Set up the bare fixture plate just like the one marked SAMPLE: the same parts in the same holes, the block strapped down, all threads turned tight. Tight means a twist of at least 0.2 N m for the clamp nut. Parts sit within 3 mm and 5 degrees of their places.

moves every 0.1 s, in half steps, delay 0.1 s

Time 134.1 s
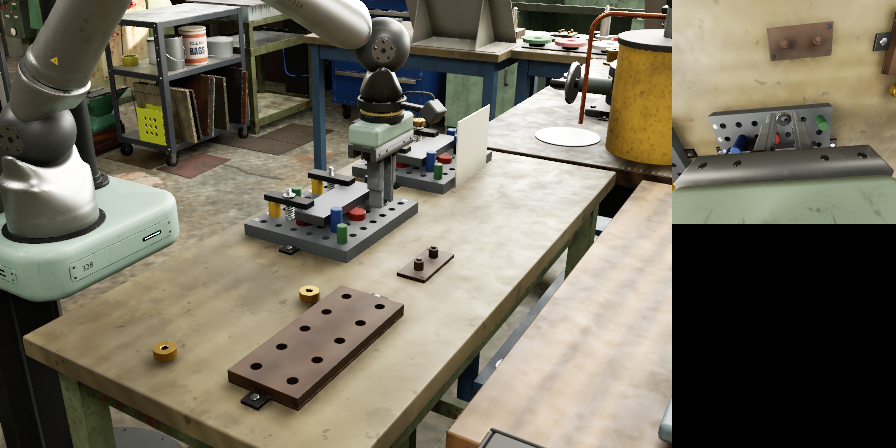C523 R514598510500600500444500417019e434499511

R455482590
R455482590
R453482590
R453484588
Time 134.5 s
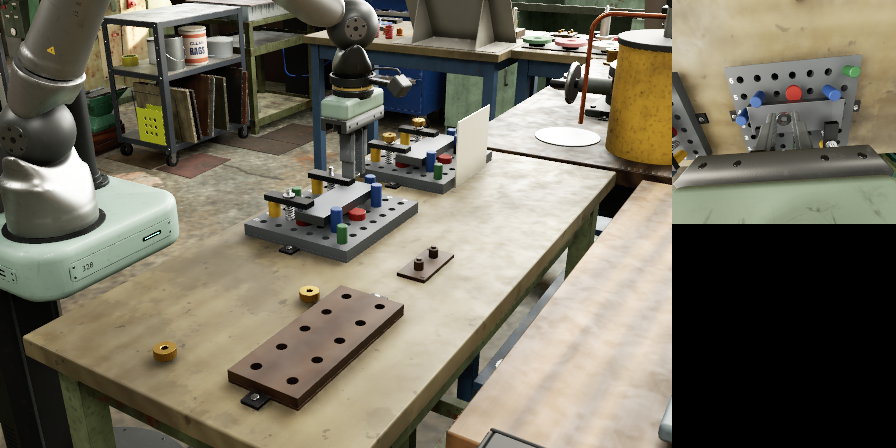C523 R504594530500600500444500417019e426492520

R459490582
R472508557
R483524533
R492520512
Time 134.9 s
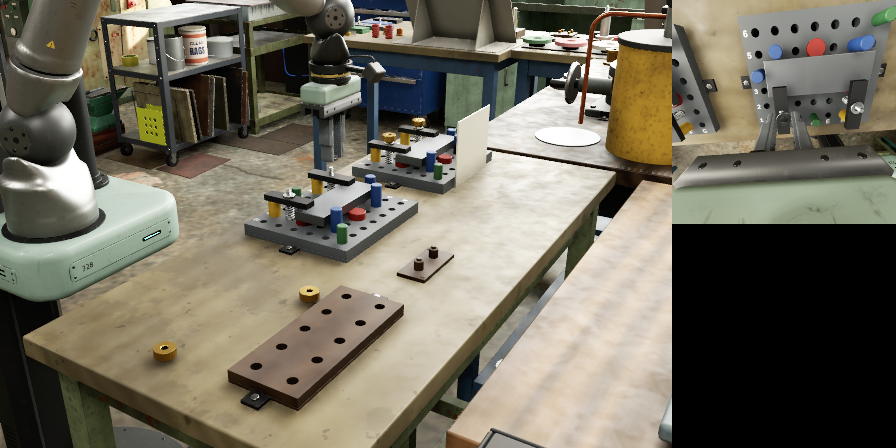C523 R497594545500600500444500417019e421489527

R498508504
hold
hold
R500502500
R500506500
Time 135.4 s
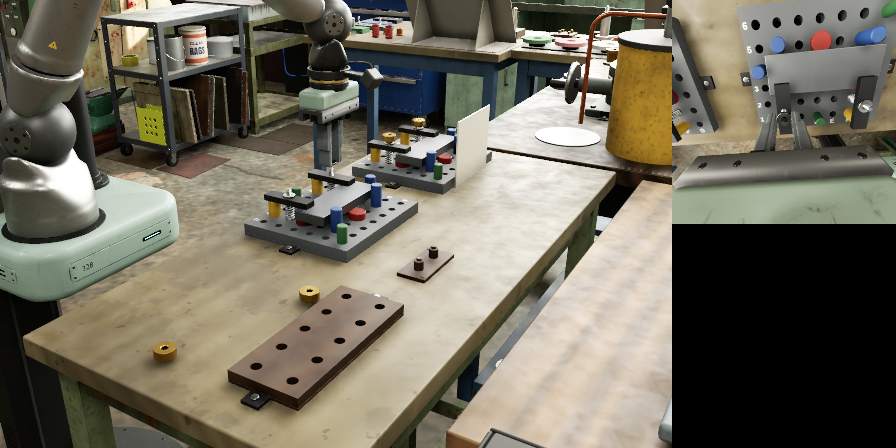C523 R496595547500600500444500417019e422489527

R500510500
R500512500
R500518500
R500520500
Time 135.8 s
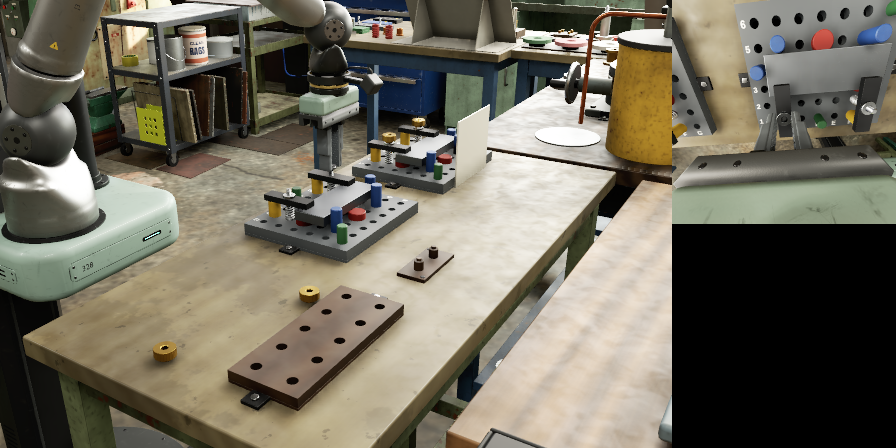C523 R496598547500600500444500417019e423489527

R500514500
hold
hold
R500500500500500500517
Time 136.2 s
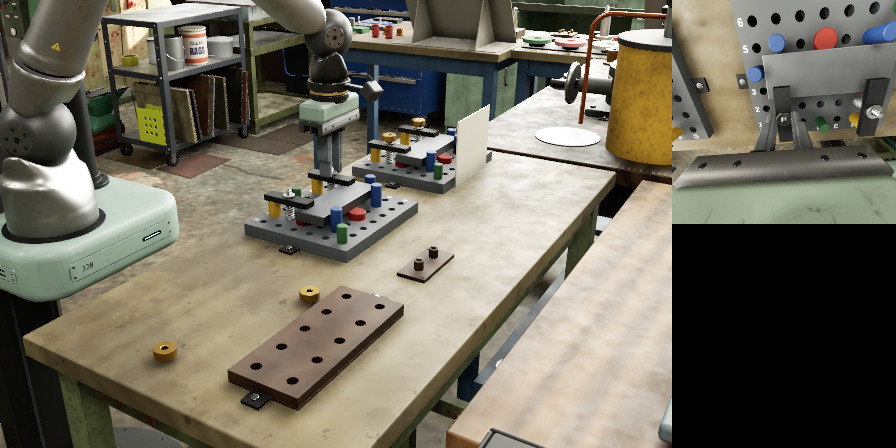C523 R496600547500600500444500417019e424490527

hold
hold
hold
R500496498
R500476498
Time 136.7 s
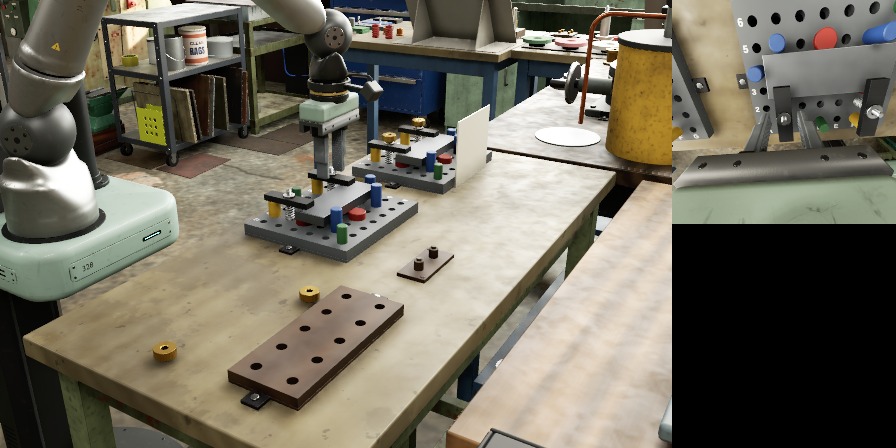C523 R496600547500600500444500417036e424490527

R500456492500498500500
R497454462500494500500
R495466426500492500500
R495488404500490500500
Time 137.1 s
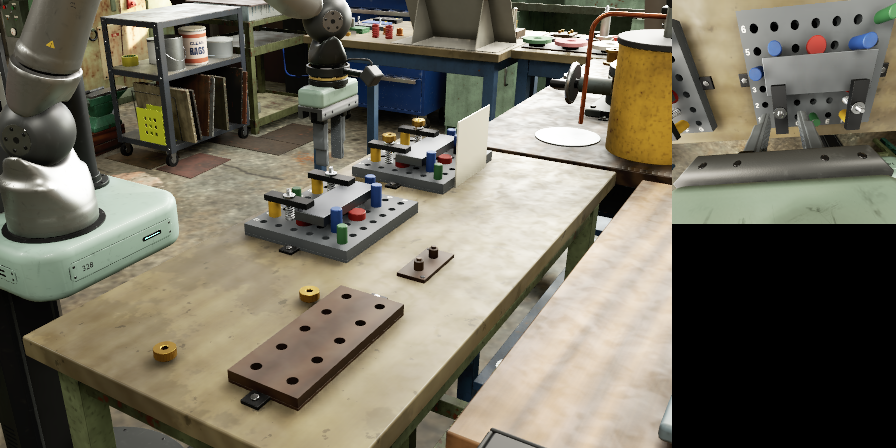C523 R496593543500600500446500416036e420488526

R492506396500488500509
R494512392500486500500
R492512394500486500500
R492514394500488500500
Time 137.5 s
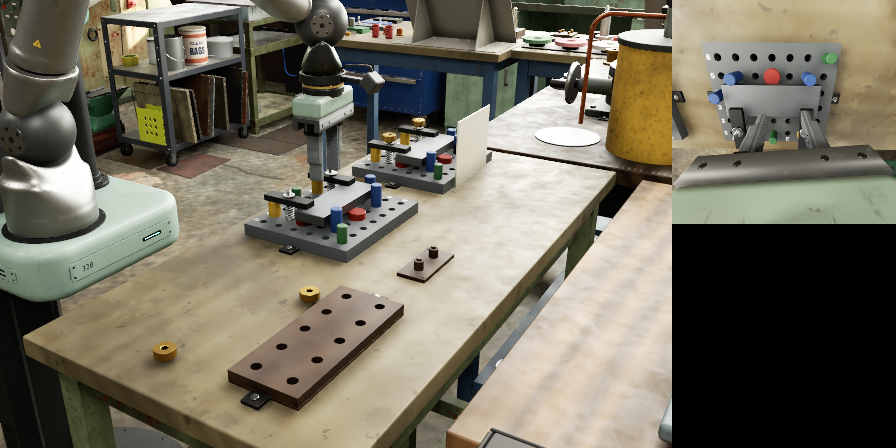C523 R494592520500600500454500411045e416487520

R492514392498488500500
R492514392498486500500
R492514394500486500500e504514452
R494514392500488500500e504516448
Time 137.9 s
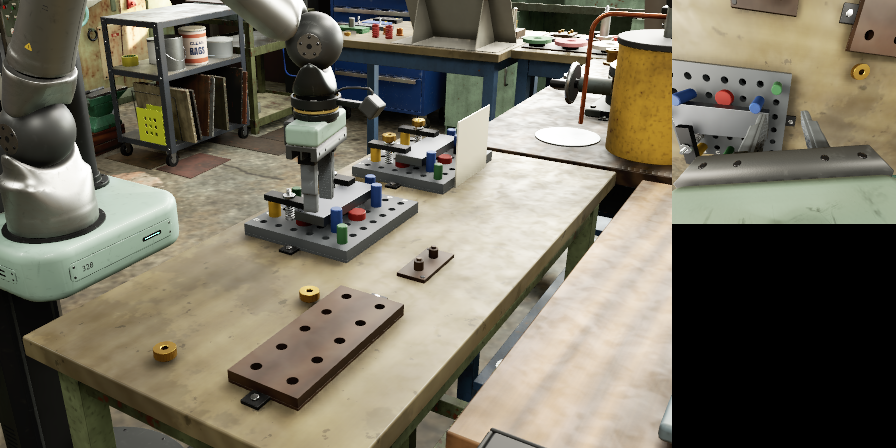C523 R491595497500600500463500407045e416489512

R494514394500488500500
R492518400498488500500
R493524408498488500500
R496532438
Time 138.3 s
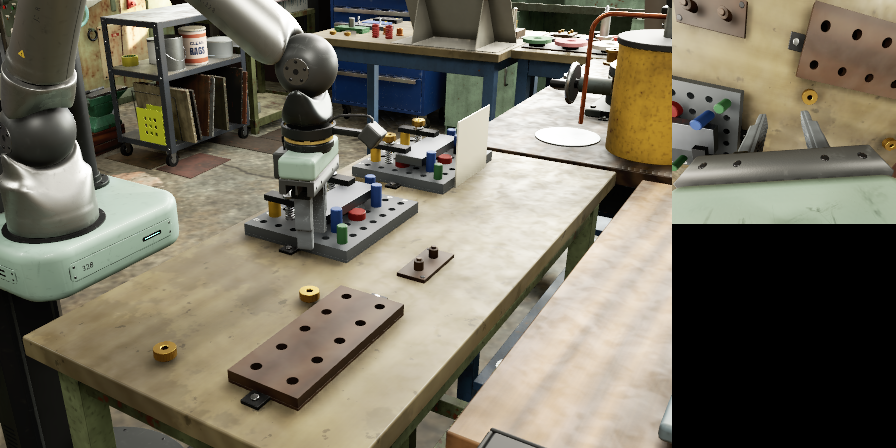C523 R489599473500600500472500404045e417493501

R499538470500498500500
R500526490
hold
hold
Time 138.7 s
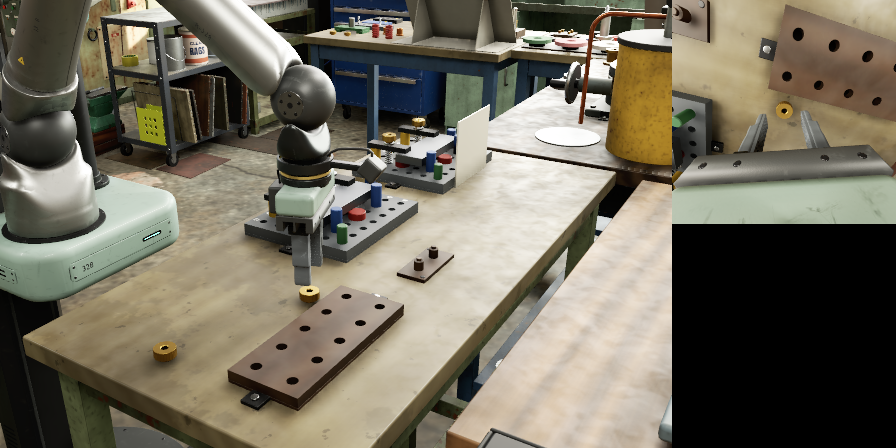C523 R489606464500600500476500403045e420497495

hold
R502518500
R502536500
R500540500
